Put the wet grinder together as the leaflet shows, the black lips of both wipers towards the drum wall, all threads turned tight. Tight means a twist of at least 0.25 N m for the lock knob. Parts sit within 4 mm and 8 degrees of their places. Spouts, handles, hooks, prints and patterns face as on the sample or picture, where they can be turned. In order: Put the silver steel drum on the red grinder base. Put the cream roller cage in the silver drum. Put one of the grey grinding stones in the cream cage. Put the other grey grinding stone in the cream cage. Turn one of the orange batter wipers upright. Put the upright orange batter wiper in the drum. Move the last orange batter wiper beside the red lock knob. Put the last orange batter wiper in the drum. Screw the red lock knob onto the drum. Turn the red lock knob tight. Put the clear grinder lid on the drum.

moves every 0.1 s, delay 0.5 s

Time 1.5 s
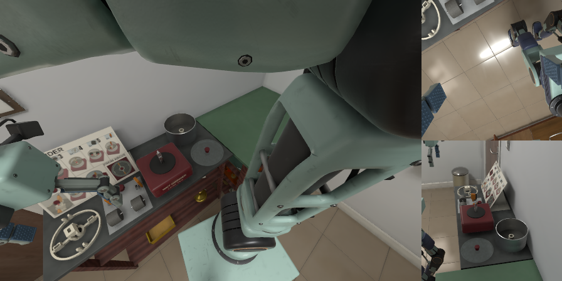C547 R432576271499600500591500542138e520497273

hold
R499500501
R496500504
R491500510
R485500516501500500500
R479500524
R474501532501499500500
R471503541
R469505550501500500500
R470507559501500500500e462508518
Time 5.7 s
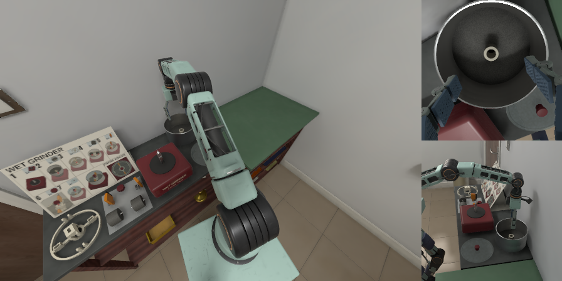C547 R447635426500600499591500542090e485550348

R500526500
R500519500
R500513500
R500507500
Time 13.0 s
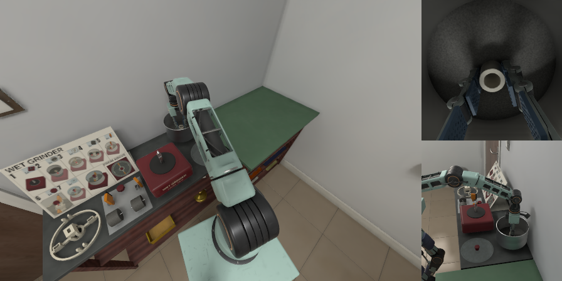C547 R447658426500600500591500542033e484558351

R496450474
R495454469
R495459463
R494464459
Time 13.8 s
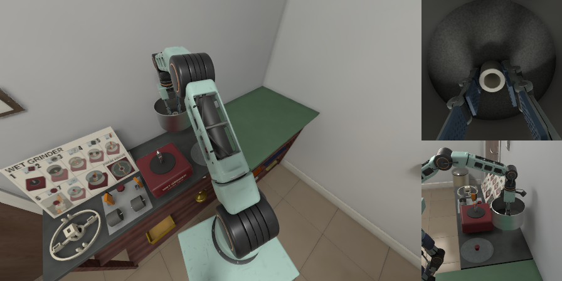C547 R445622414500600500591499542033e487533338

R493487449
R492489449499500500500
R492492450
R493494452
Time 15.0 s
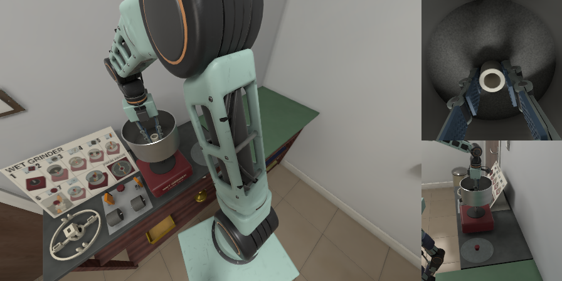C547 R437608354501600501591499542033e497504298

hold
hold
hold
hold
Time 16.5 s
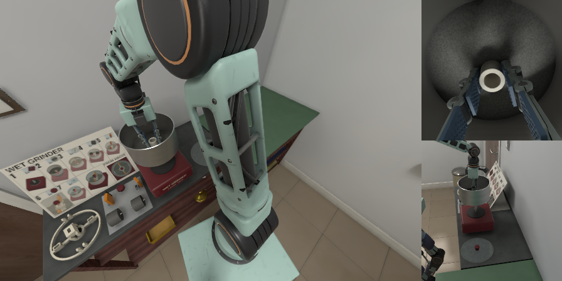C547 R436609351501600500590499543033e497503297

R501520499
R500519500
R501519500
R501516500
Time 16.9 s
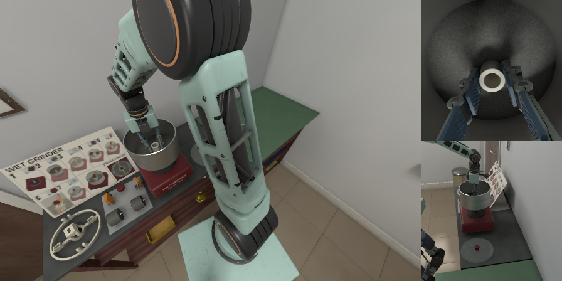C547 R436619352501600500590499543033e494506301

R501512500
R501507499
R501502500
R501498499
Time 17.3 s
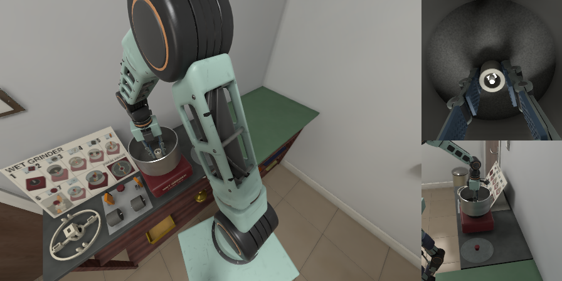C547 R436631352501600500591500543033e490508305

hold
hold
R501501500500500500521
hold
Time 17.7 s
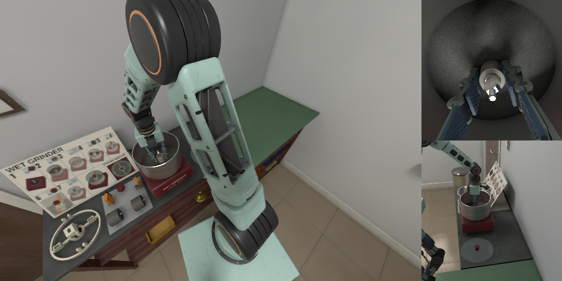C547 R436639352500600500591500543033e487511308

R501501499
hold
hold
hold
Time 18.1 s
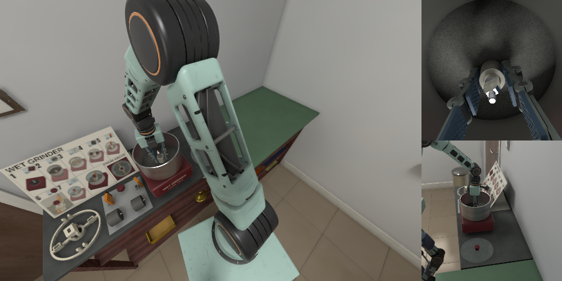C547 R436639352501600500591500543033e487511309

hold
hold
hold
hold
hold
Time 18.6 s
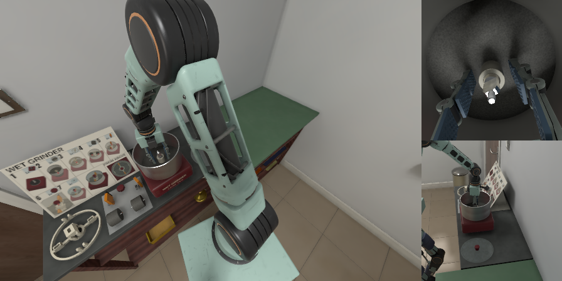C547 R436640352501600500591500543054e486511309

R499500500
hold
R500500500
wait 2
R500495500
R500488500
R500477500
R500468500
R500459500
R500455500
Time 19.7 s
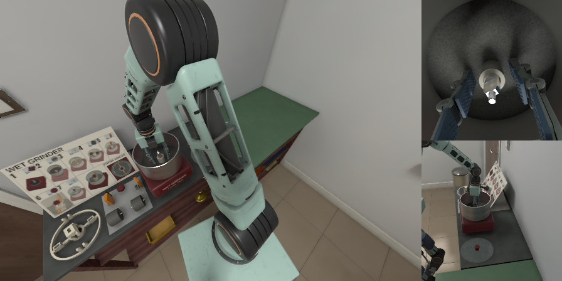C547 R435640352501600500590500543054e486511309

R500458499
R499463500
R499474500500500500500
R500485500
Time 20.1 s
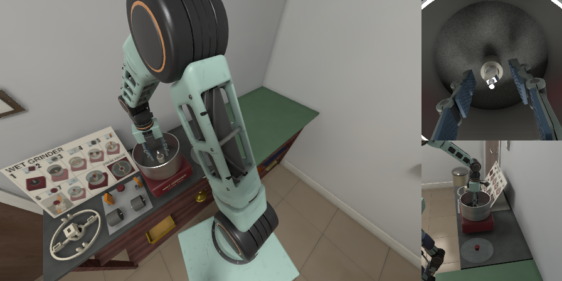C547 R435630352500600500590500543054e490508305

R500494500
hold
R500500500
hold
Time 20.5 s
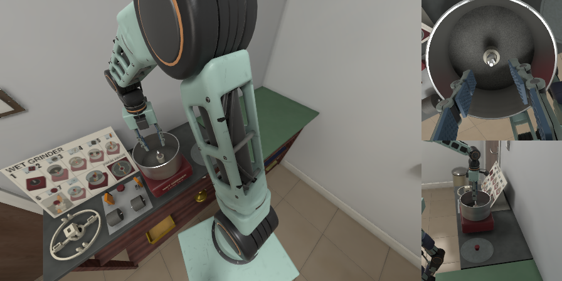C547 R435612352500600500590500543054e495504299

B500500501
B500501508
B500502520
B500504535
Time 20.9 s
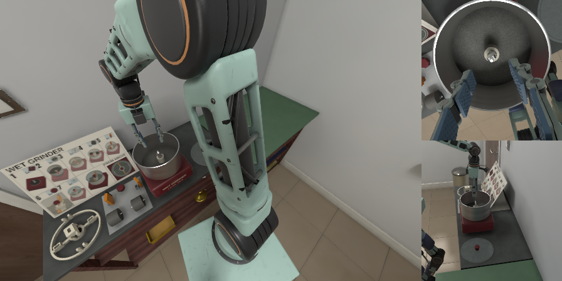C547 R435608352500600500590500543054e496504298

B500505547
B500506558
B499507565
B499507570
B499507572
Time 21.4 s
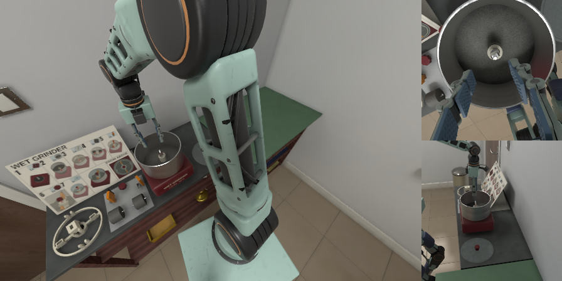C547 R435608352500600500590500543054e496504297

B500507569
B500507564
B500506556
B499505548
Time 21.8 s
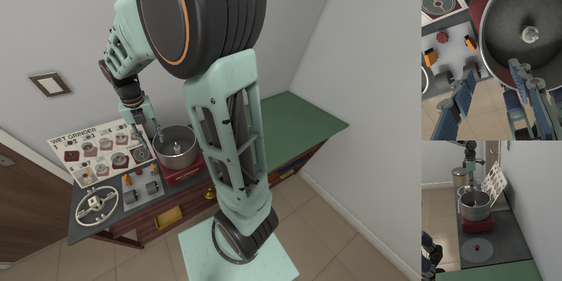C547 R435608352500600500590499543054e496504297

B500504535
B500502521
hold
hold
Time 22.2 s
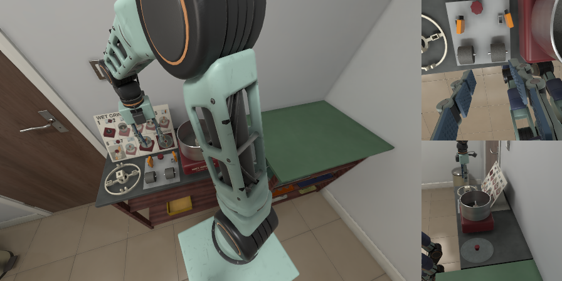C547 R435608352501600500590499543054e496504298

hold
hold
R496503501
R490507502
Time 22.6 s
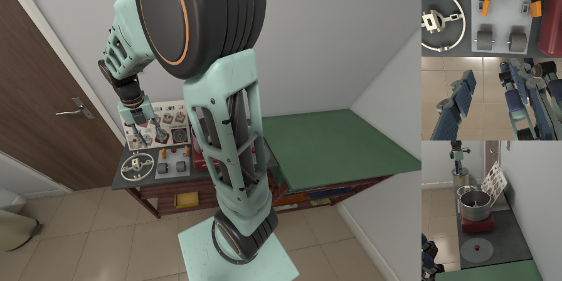C547 R435608352501600501590499543054e497504298

R481513504
R473518506
R466524508500501500500
R462527509
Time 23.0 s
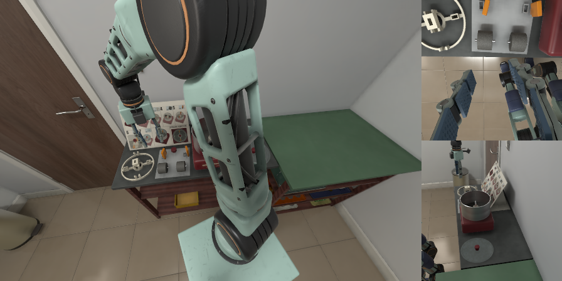C547 R435608352500600500590499543054e496504298

R462528509501502500500
R462528508
R463529508501502501500
R464530508
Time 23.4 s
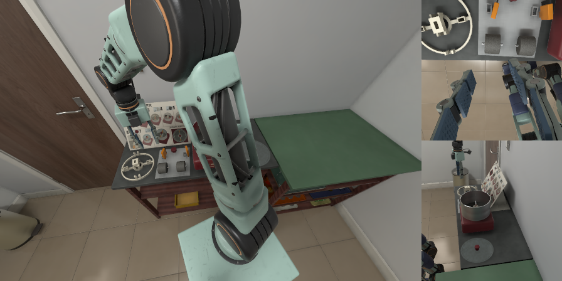C547 R428613353501600500590500543054e490507303

R465533508500502501500
R468535507
R477535505
R485532503
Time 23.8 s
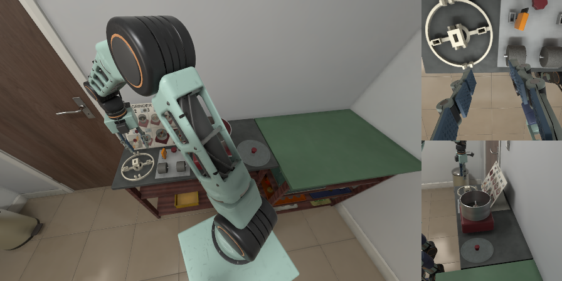C547 R411625357501600500592499540054e476518312

R492524502
R498515501
R500506500
hold
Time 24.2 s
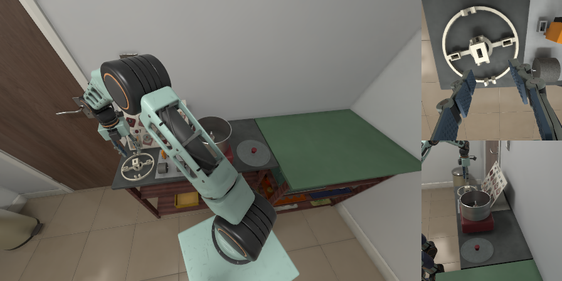C547 R396640360501600499593499538054e463532318

hold
R500505501
R500513501501501501500
R500521501
